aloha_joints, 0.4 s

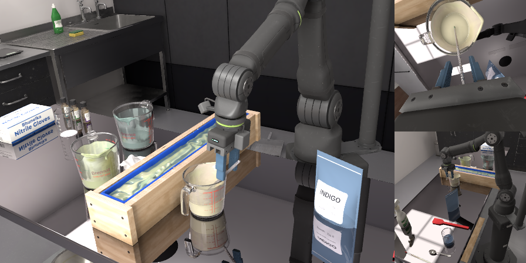R joints -43 22 87 -7 71 -87, 405 321 138, 8 -8 -99, -74 -67 0, 42. Camera 602 1174 656, -14 -89 -43, -98 19 -7
[-0.744, 0.392, 1.514, -0.118, 1.236, -1.524, 0.38]

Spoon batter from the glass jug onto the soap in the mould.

[-0.688, 0.396, 1.520, 0.015, 1.227, -1.624, 0.38]
